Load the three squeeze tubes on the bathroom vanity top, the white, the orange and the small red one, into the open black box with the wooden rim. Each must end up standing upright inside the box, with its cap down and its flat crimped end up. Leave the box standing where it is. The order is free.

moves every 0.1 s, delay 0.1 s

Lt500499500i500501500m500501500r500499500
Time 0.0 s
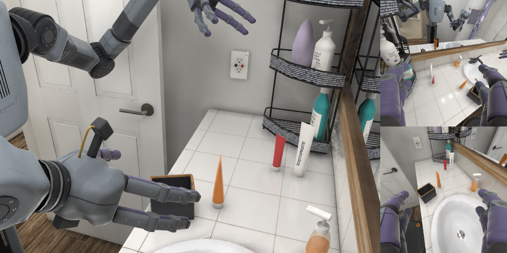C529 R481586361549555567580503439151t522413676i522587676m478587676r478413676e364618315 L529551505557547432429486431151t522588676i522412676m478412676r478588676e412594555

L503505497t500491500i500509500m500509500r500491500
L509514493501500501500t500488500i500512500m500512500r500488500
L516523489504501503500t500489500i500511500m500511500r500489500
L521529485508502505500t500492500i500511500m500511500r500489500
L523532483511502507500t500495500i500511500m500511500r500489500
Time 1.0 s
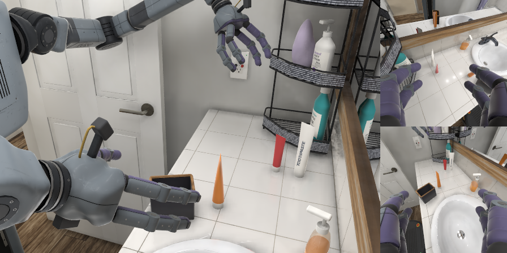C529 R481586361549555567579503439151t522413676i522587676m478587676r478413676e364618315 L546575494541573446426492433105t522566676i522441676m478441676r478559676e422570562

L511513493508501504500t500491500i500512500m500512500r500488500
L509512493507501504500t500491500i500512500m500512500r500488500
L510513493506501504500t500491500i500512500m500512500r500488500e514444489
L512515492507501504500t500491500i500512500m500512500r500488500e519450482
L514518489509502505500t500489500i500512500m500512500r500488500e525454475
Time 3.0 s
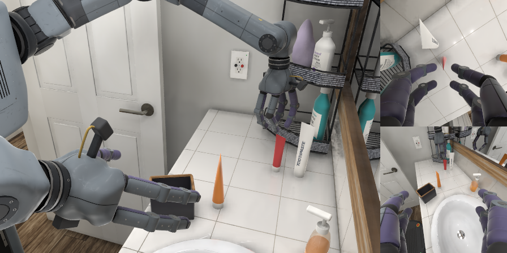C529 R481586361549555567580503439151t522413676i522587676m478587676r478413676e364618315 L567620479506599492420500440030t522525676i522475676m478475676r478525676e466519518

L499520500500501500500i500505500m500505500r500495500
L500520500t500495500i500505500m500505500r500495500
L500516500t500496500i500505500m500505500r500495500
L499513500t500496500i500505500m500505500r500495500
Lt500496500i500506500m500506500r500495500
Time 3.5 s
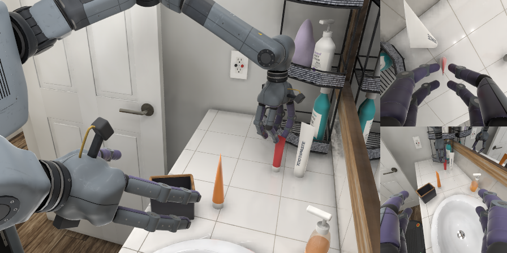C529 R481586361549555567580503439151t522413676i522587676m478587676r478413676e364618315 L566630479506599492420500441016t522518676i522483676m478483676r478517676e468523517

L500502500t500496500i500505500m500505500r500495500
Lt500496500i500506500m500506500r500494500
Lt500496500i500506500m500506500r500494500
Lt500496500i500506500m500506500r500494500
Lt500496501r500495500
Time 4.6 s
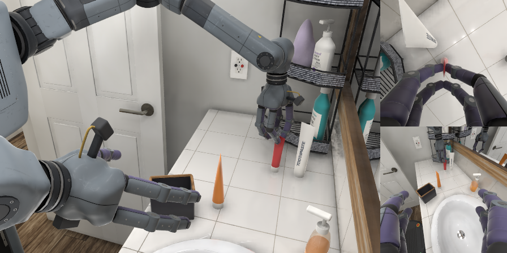C529 R481586361549555567580503439151t522413676i522587676m478587676r478413676e364618315 L566631479506599491420500440000t522509675i522493675m478494675r478506675e468523517

L498479499
L489469493
L480463488
L472462483500499500500e482473510
L466464479500498501500e480473510
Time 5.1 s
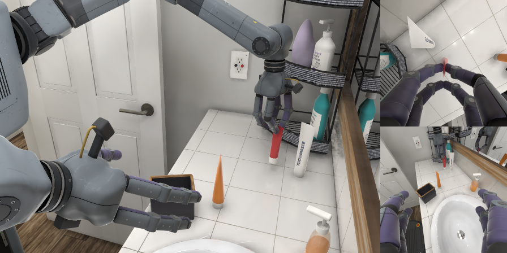C529 R481586361549555567580504440151t522413676i522587676m478587676r478413676e364618315 L562619476507599492420500441000t522509675i522493675m478494675r478506675e463516521

L464465477500497501500
L465467477500497501500
L464468477500498502500
L463469477500498502500
L462471476499497501500
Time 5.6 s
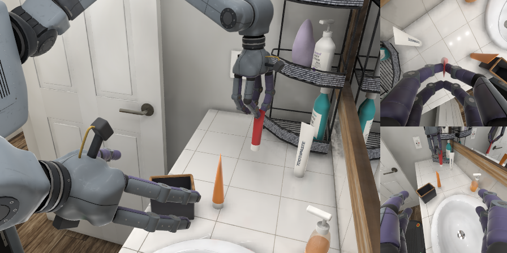C529 R481586361549555568580503440151t522413676i522587676m478587676r478413676e364618315 L543600464507599492422500437000t522509675i522493675m478494675r478506675e452503527

L460474475499497501500
L459477474500497501500
L458480474500498501500
L457485473500498502500e489493504
L456490472500497502500e493499506
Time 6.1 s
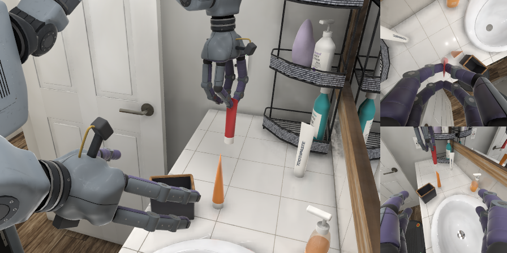C529 R481586361549555568580503440151t522413676i522587676m478587676r478413676e364618315 L521586450508599492426500433000t522509675i522493675m478494675r478506675e441495530

L456495472499497501500e494497502
L456500472499498501500
L456507472499498501500e500497497
L458515473499498501500e506504498
L466527478e509502493
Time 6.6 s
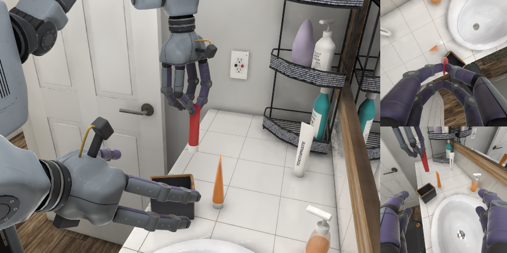C529 R481586361549555567580503440151t522413676i522587676m478587676r478413676e364618315 L496585435507599492429499429000t522509675i522493675m478494675r478506675e438492530

L475536485500499501500e514506492
L486533491e516513498
L495526496e513512500
L499514500e506506501
Le501502502
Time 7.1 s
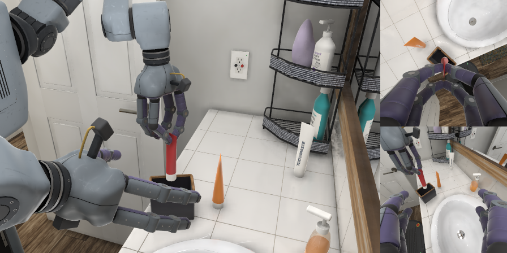C529 R481586361549555567580503439151t522413676i522587676m478587676r478413676e364618315 L484601427506599492430499428000t522509675i522493675m478494675r478506675e445496527

L499500500499500500500
hold
L500501500
L501506500
L500512500500500499500
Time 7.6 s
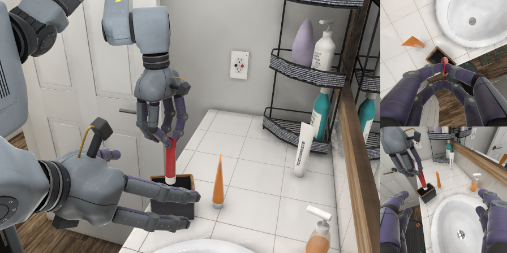C529 R481586361549555567580503439151t522413676i522587676m478587676r478413676e364618315 L484602427506599491430498428000t522509675i522493675m478494675r478506675e445497528

L500520500500501498500
L500528501500502498500e511510497
L500536501e517518499
L500540501e518517495
L500538501e518521497
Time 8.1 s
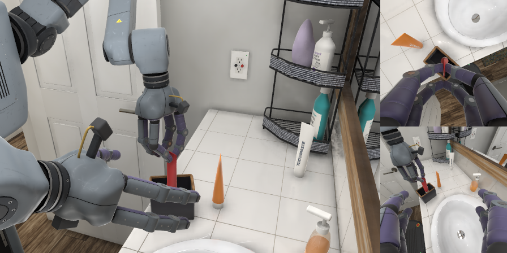C529 R481586361549555567580503439151t522413676i522587676m478587676r478413676e364618315 L484615427508599492429500429000t522509675i522493675m478494675r478506675e450501525

L500531500e515521500
L500521500e509513499
L499513500
L499506500
hold
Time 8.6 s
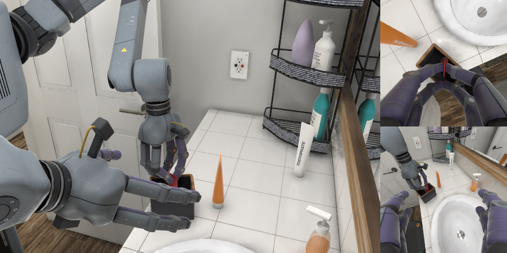C529 R481586361549555567580503439151t522413676i522587676m478587676r478413676e364618315 L484630427508599491429500429000t522509675i522493675m478494675r478506675e457508523

hold
Lt500477487i500536477m500535478r500466478
Lt500492496i500513494m500513494r500487494
Lt500501500i500499500m500499500r500501500
Lt500502500i500498500m500498500r500502500
Lt500503500i500497500m500497500r500503500
Lt500503500i500497500m500497500r500503500
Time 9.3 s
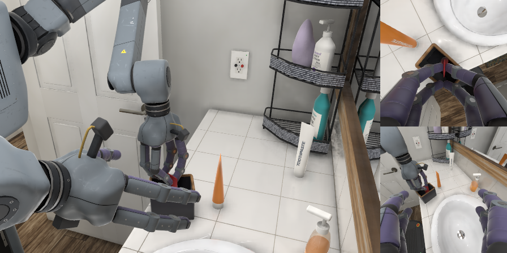C529 R481586361549555567580503439151t522413676i522587676m478587676r478413676e364618315 L484630427508599491429500429001t522511675i522491676m478492676r478508676e457508523

Lt500507500i500491500m500492500r500508500
Lt500505500i500493500
Lt500503500
hold
Lt500500501
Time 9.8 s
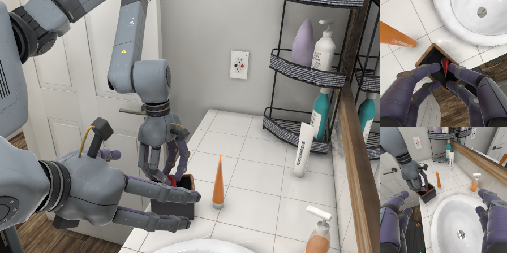C529 R481586361549555567580503439151t522413676i522587676m478587676r478413676e364618315 L484630427508599491429500429015t522518675i522483676m478484676r478516676e457508523

Lm500499500r500501500
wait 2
L500488500t500504500i500496500m500496500r500505500
L501475500t500507500i500492500m500492500r500508500
L503464500499504499500
L505459500498509499500t500504500
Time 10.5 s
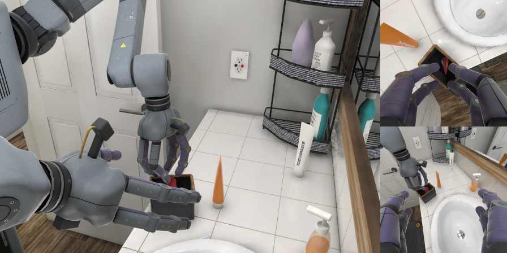C529 R481586361549555567580503439151t522413676i522587676m478587676r478413676e364618315 L485625427508599491429500429022t522521676i522480676m478480676r478521676e455507525

L511465500498513499500m500498500
L517474500497516499500
L523483500497517499500
L526488500497517499500
L527493501496517498500
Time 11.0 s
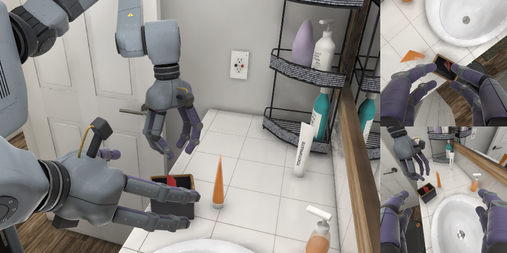C529 R481586361549555567580503439151t522413676i522587676m478587676r478413676e364618315 L492608427508598483414498450031t522525676i522475676m478475676r478525676e449509534

L527496501496517498500
L527498502496517498500
L528500502496517498500
L530501502497517498500
L531503502497515498500
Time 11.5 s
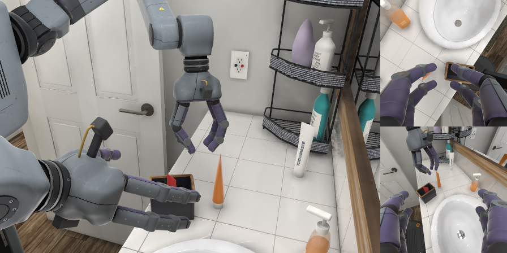C529 R481586361549555567580503439151t522413676i522587676m478587676r478413676e364618315 L507606427504597474402499481031t522525676i522475676m478475676r478525676e452514535

L527506501498509499500
L520508501499504500500
L510504501
L502501501
hold
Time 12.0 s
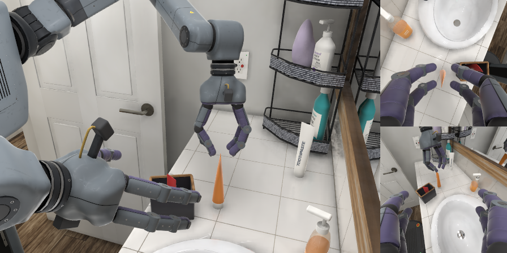C529 R481586361549555567579503439151t522413676i522587676m478587676r478413676e364618315 L519609428500596471400499497031t522525676i522475676m478475676r478525676e457517531

hold
L500508499t500495500i500504500m500504500r500496500
L500517499t500494500i500505500m500505500
L500522499t500494500i500505500r500496500
L500521500t500494500i500505500m500505500r500496500
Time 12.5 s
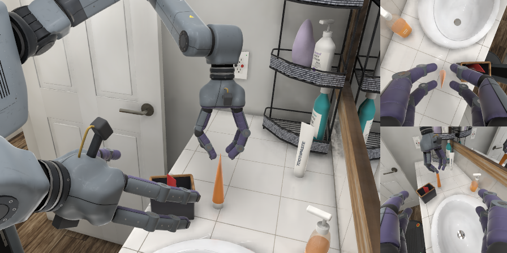C529 R481586361549555567580503439151t522413676i522587676m478587676r478413676e364618315 L519612428501596471400499496025t522521676i522477676m478477676r478523676e457517531

L499518500t500494500i500505500m500505500r500496500
L499513500t500494500i500505500m500505500r500496500
L500507500t500494500i500505500m500505500r500496500
Lt500494500i500505500m500505500r500496500
Lt500494500i500505500m500505500r500496500
